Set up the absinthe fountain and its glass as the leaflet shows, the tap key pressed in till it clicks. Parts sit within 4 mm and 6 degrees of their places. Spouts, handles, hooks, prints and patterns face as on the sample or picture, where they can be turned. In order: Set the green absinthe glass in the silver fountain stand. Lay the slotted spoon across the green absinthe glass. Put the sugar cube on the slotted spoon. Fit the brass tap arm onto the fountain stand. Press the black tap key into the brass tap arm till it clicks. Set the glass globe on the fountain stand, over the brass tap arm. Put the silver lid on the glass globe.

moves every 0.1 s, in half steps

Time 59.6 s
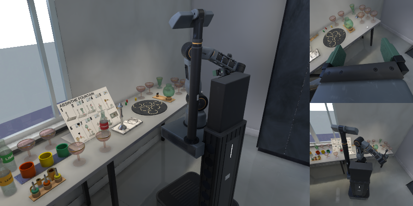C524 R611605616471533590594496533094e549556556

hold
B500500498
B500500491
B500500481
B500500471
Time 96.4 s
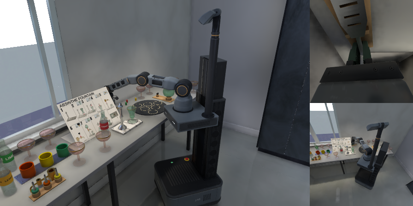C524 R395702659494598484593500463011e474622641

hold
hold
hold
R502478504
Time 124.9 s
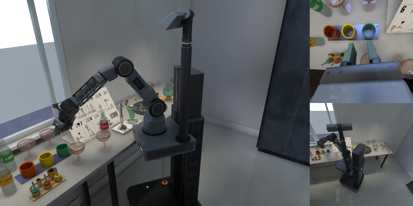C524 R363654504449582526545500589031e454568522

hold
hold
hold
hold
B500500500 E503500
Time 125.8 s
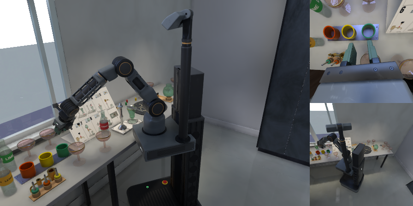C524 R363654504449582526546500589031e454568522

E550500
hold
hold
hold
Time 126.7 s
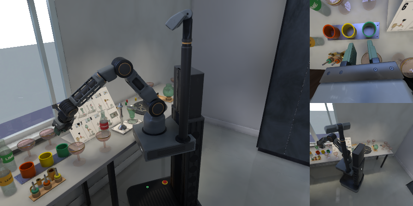C524 R363655501453585525547500588031e453569522

R493546428483516471500
R493556411477522464500
R492562399474524461500
R490562398472522461500
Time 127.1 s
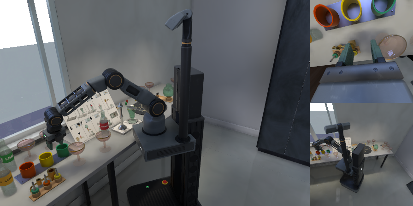C524 R361667483479596516561500579051e442582513

R492554407471520466500
R494546423475518471500
R495532444481512480500
R495522462487508489500
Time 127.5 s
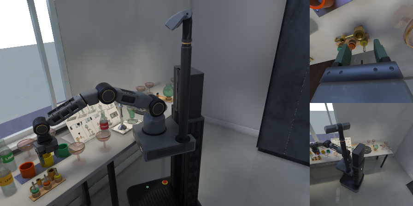C524 R360676468499600502569500572060e432599507

R498510482493504496500
R499504496498502499500
hold
hold
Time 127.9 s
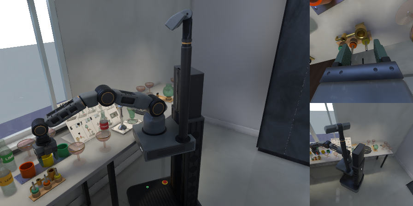C524 R360677467500600500570500571060e431602506

R498518500
R497538503
R497552503
R497550503
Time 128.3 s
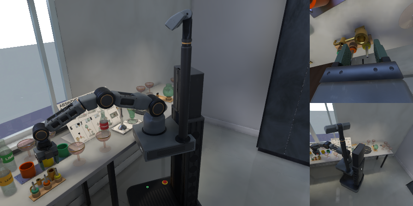C524 R359684467500600500570500571060e430605506

R499546502
R498540500
R498534500
R498526500
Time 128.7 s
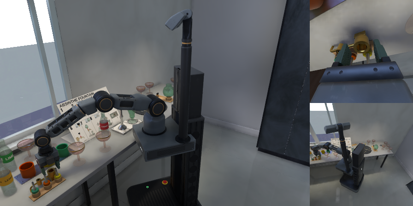C524 R359693467500600500570500571060e428610505

R500520500
R500514500
hold
hold
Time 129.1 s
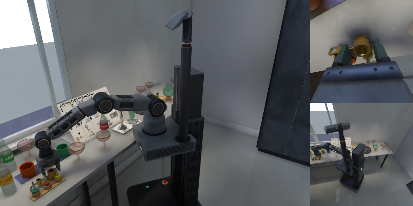C524 R359695467500600500570500571060e428612505

R500500500500500500460
R500500500500500500460
R500500500500500500460
R500500500500500500460
R500500500500500500460
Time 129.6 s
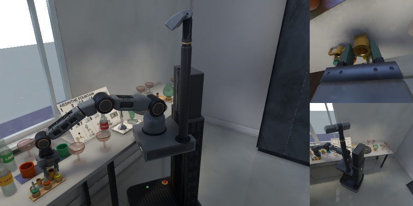C524 R359695467500600500570500571041e428612505

R500500500500500500460
hold
hold
R500478500
R500454500
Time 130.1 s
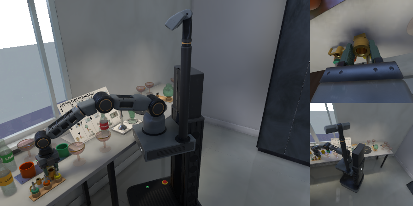C524 R359693467500600500570500571040e428611505

R500430500
R502418501
R503398503500502500500
R507386513500510500500
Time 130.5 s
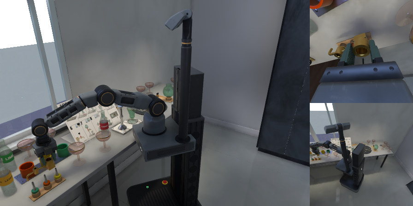C524 R359674468500600500571500570040e431602506

R524402542500530500500
R542428572500550500500
R550446591500562500500
R553452592500566498500
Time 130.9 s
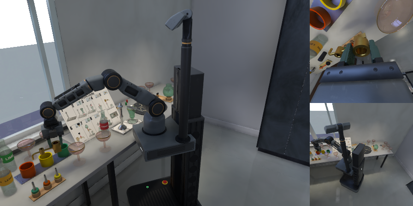C524 R367659483499600500591501541040e439583515

R553454592500568498500
R553454592500566500500
R553454592502566500500
R553454592501566498500
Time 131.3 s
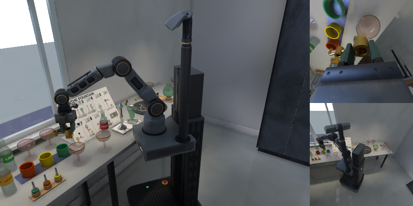C524 R379650501500600500600500494040e452569526

R553454592500566498500
R553454592500566500500
R552454590500568500500
R550454591502568500500
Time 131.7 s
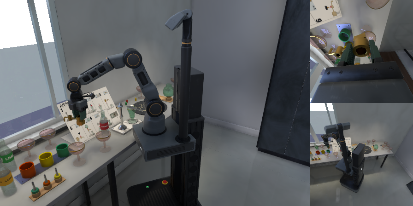C524 R390640520500600499585500448040e466560535

R551454593502566500500
R551454593500566500500
R553458592500566498500
R553462592500566498500
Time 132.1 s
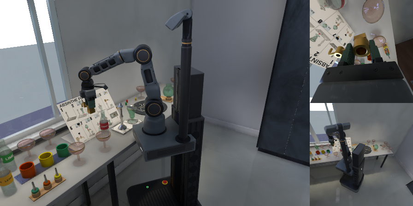C524 R401631539500600499552499415040e481556541

R550470591502566500500
R550478591502568500500
R551488593502568500500
R551496593500566500500
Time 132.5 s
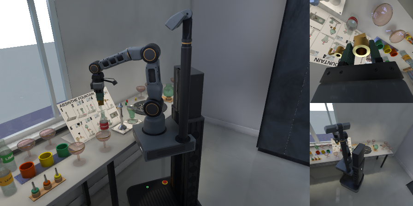C524 R412627558500600500507500400040e492555542

R551506593500566500500
R551514593501566498500
R551522593501566498500
R548526591502566500500
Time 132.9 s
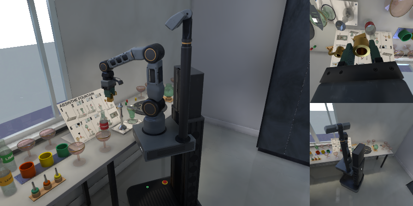C524 R423631577500600499460499408040e495555541

R545526584502560500500
R540522573502552500500
R529518553502538500500
R519512535500524500500
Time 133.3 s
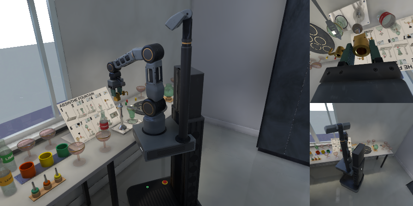C524 R430635590500600500433500426040e494555541

R507504519500512500500
R502500508
hold
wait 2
R502502500
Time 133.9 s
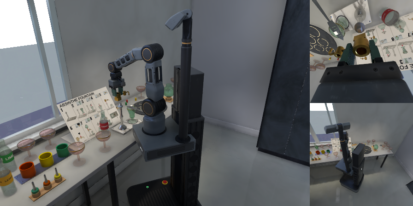C524 R431636592500600500430500428040e493555542

R505504497
R509506494
R509504494501500498500
R509504494
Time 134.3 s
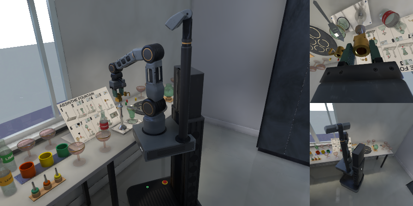C524 R432637591500600500430500428040e494555541

R507504494
R507506494500502500500
R505508495
R505510497
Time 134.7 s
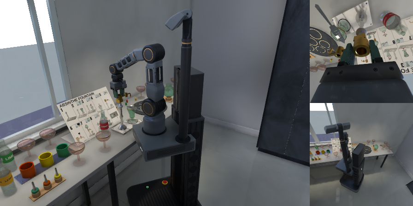C524 R434638589501600500430501429040e495555541

R503510497
R503510497
R501510498
R502510500
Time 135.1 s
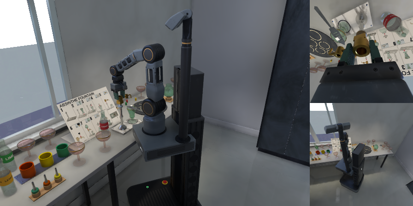C524 R434641589501600500430501429040e495555541

R500510500
R500510500
R500510500
R500510500
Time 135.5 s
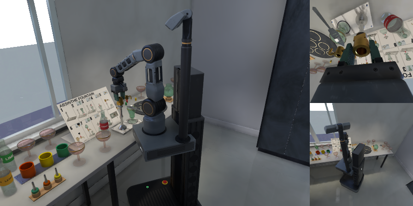C524 R435643589501600500430501429040e494555541

R500510500
R500510500
R500510500
R500506500
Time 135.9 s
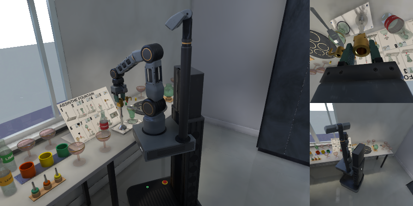C524 R435646589501600500430501429040e493555542

hold
hold
R500498500
hold
hold
hold
R500500500500500500520
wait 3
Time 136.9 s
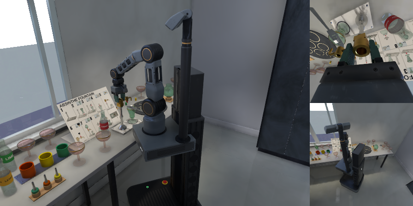C524 R435646589501600500430501429041e493555542

hold
hold
hold
hold
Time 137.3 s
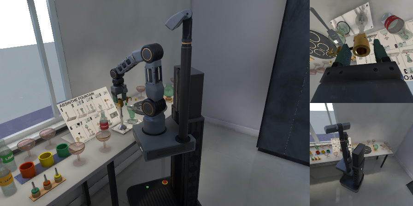C524 R435646589501600500430501429060e493555542

R500482500
R500462500
R500446500
R500440500
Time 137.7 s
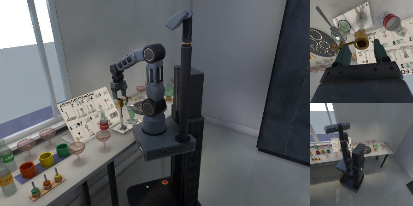C524 R435637589501600500430501429060e496555540

R500450500
R500466500
R498484500
R500494500
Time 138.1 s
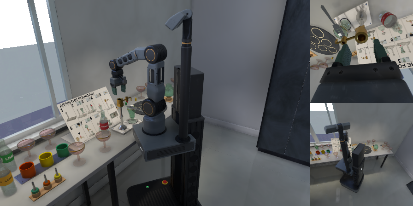C524 R434631589501600500430501429060e498555538

hold
R500500500
hold
B496500504
B488500512
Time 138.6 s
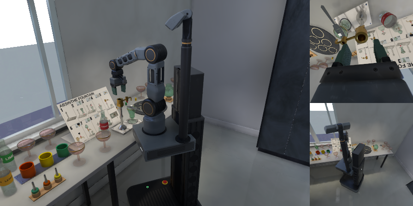C524 R434631589501600500430501429060e498555538

B479500521
B471499530
B463499538
B455498545
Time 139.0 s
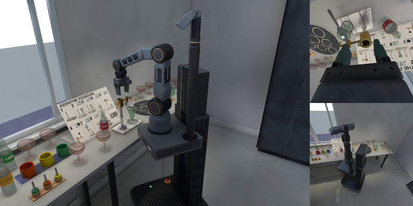C524 R442631587501600500436501423060e510555542

R502500500 B448498550
B443497557
B438496562
B433496567
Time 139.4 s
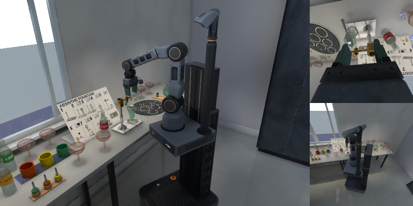C524 R458631584501600500449501414060e532555551

B429496568
R500498500 B428495570
B427495573
R500500500 B427495572
